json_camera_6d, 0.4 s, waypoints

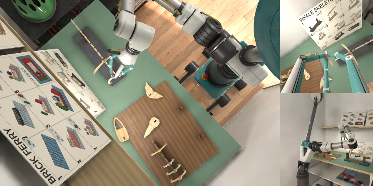R -114 -79 1228, -42 44 79, 26 -78 57, 3, tips 0 -6 198, 9 6 200, -6 2 198. Base. Camera 1468, 0 -12 -99
{"arm": {"position": [-0.114, -0.079, 1.228], "rotation": [-0.868, -0.448, -0.214, 0.262, -0.779, 0.569], "gripper": 0.003, "thumb": [0.000, -0.006, 0.198], "index": [0.009, 0.006, 0.200], "middle": [-0.006, 0.002, 0.198]}, "base": [0.000, 0.000, 0.000]}

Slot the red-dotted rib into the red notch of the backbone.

{"arm": {"position": [-0.176, -0.177, 1.258], "rotation": [-0.870, -0.444, -0.216, 0.260, -0.785, 0.563], "gripper": 0.000, "thumb": [0.000, -0.002, 0.197], "index": [0.000, -0.002, 0.196], "middle": [0.000, 0.001, 0.196]}, "base": [0.000, 0.000, 0.000]}
